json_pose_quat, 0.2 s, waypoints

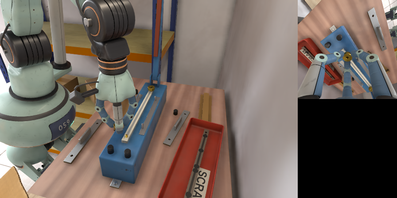R 370 -146 126, 0 0 -100, -51 86 0, 20, tips 0 -18 146, 16 9 146, -15 9 146. Base. Camera 570 -490 453, -28 79 -54, 94 33 1
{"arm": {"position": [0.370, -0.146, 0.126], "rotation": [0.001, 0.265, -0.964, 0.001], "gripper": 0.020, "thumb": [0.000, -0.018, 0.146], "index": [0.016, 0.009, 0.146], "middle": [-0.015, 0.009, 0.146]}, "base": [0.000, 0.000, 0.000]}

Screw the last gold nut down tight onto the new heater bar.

{"arm": {"position": [0.388, -0.142, 0.117], "rotation": [-0.002, 0.262, -0.965, 0.002], "gripper": 0.005, "thumb": [0.000, -0.005, 0.140], "index": [-0.001, 0.001, 0.138], "middle": [0.000, -0.001, 0.138]}, "base": [-0.001, 0.000, 0.000]}
